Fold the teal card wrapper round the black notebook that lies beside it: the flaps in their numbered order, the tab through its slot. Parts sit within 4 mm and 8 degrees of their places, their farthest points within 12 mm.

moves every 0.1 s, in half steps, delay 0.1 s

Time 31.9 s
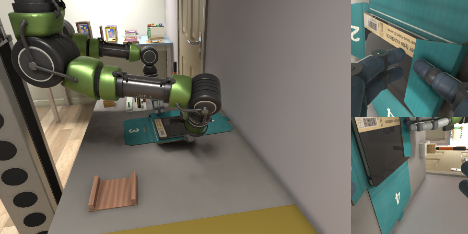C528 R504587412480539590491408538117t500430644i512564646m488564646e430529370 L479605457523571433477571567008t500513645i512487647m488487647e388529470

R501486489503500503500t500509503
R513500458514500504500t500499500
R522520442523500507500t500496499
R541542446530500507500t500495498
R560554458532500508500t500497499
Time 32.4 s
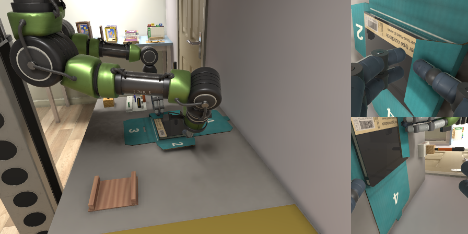C528 R504585410479537590492407536109t500438646i512564646m488564646e431529370 L479605457523571433477571567008t500513645i512487647m488487647e388529470

R553556476530500507500
R531552485523500507500
R509536495514500504500
hold
R501506502
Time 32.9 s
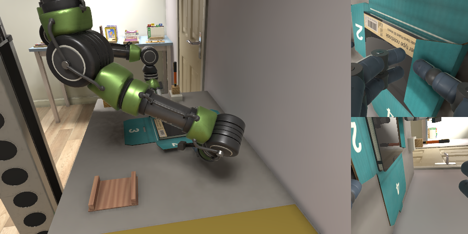C528 R512595403477516596497401516112t500435645i512564646m488564646e450528367 L479605457523571433477571567008t500513645i512487647m488487647e388529470

hold
R501502502
hold
R496504512496500499500
R491508524491498499500
R491506535487498498500
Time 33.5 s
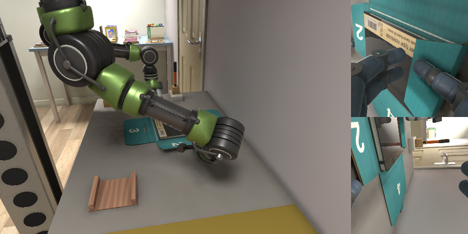C528 R512596404477516596496401516112t500435645i512564646m488564646e450528367 L479605457523571433477571567008t500513645i512487647m488487647e388529470

R493504536486498496500
R495502527t500499500
hold
Rt500498500
R501502504
